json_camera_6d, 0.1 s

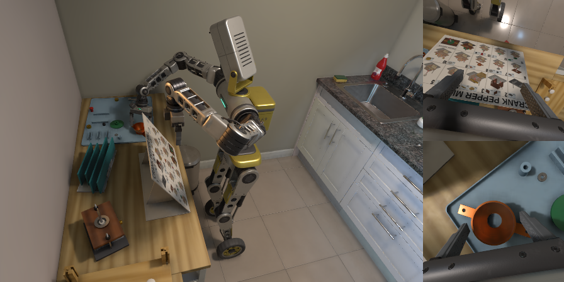R -419 -90 1572, -15 93 33, -97 -20 10, 97. L -145 -34 1092, -8 75 66, 25 65 -71, 110. Base. Camera 1047, 8 -75 -66
{"right": {"position": [-0.419, -0.090, 1.572], "rotation": [-0.162, 0.307, -0.938, -0.975, -0.197, 0.103], "gripper": 0.097}, "left": {"position": [-0.145, -0.034, 1.092], "rotation": [0.964, -0.105, 0.244, 0.251, 0.653, -0.714], "gripper": 0.110}, "base": [0.000, 0.000, 0.000]}

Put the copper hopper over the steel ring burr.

{"right": {"position": [-0.419, -0.089, 1.572], "rotation": [-0.161, 0.307, -0.938, -0.975, -0.197, 0.103], "gripper": 0.057}, "left": {"position": [-0.145, -0.034, 1.092], "rotation": [0.964, -0.104, 0.244, 0.251, 0.653, -0.715], "gripper": 0.110}, "base": [0.000, 0.000, 0.000]}
